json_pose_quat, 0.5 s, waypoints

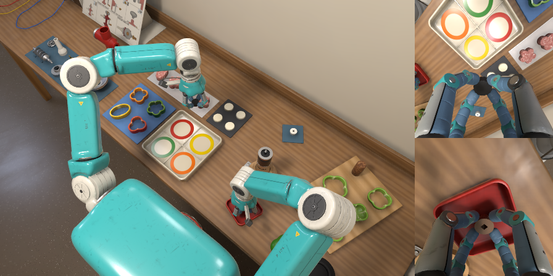R 328 -67 24, 0 0 -100, -1 100 0, 25, tips 0 -18 123, 19 0 123, 0 20 124, -20 0 123. L 453 231 250, 1 1 -100, -2 100 0, 20, tips 0 15 123, 17 0 122, 0 -18 123, -16 0 123. Base. Camera -12 -283 1166, 36 37 -86, 64 -77 -6
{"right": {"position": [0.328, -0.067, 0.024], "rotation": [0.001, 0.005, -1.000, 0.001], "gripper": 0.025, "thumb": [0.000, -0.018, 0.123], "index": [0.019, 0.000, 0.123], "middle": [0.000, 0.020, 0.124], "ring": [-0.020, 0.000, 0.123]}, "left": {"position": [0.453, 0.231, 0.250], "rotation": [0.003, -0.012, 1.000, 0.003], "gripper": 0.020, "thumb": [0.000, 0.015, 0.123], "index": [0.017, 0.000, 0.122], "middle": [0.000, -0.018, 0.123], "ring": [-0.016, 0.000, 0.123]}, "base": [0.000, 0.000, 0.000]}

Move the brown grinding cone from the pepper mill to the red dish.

{"right": {"position": [0.329, -0.067, 0.035], "gripper": 0.037, "thumb": [0.000, -0.026, 0.123], "index": [0.025, 0.000, 0.123], "middle": [0.000, 0.026, 0.124], "ring": [-0.025, 0.000, 0.123]}, "left": {"gripper": 0.005, "thumb": [0.000, 0.006, 0.118], "index": [0.003, -0.001, 0.116], "middle": [0.002, -0.002, 0.115], "ring": [-0.003, -0.001, 0.117]}}
